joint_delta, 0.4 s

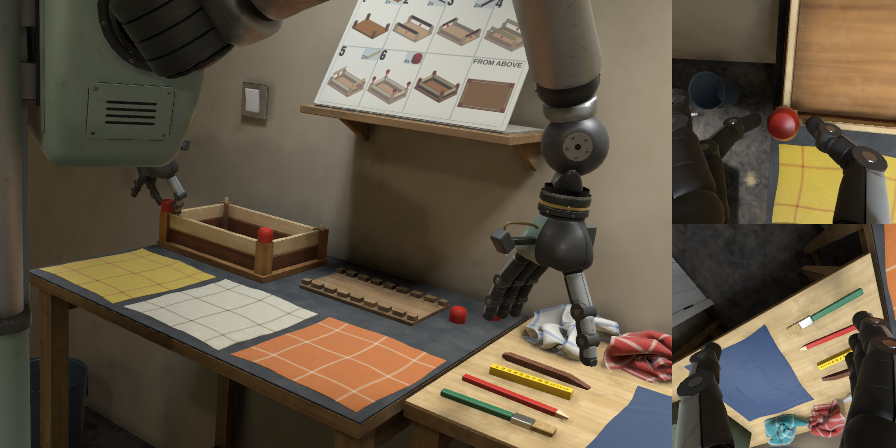R joints -53 133 27 104 -52 16 48, 508 -380 168, 0 0 -100, 0 100 0, 126, tips 0 -75 145, 23 74 147, 0 74 147, -23 74 147. L joints 100 118 -117 121 -57 -29 -161, 300 601 106, 29 26 -92, 42 -90 -13, 45, tips 0 32 144, 23 -92 138, 0 -31 146, -23 -95 136. Torso joints 790. Base. Camera -138 -969 480, 48 85 -24, 88 -47 9

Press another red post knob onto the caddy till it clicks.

R499500500500501500500500 L507508560524425518534501t500500501i500490492m500500500r500492493 B500500500
